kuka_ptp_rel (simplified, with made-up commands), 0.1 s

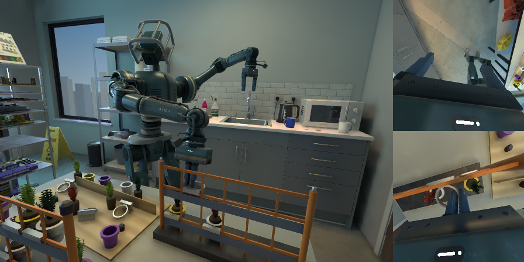R joints 83 24 -93 47 75 -83 96, 635 -284 186, 8 -22 -97, -95 -32 0, 5. L joints -20 125 32 89 123 -97 17, 419 405 485, 0 0 -100, 0 -100 0, 110. Torso joints 477. Base. Camera 1038 -670 482, -68 70 -22, 71 70 3

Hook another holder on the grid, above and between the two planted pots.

R: PTP_REL {A1 -0.21, A2 -0.16, A3 0.02, A4 -0.29, A5 -0.07, A6 0.20, A7 -0.07}
R: GRIP(0.0)
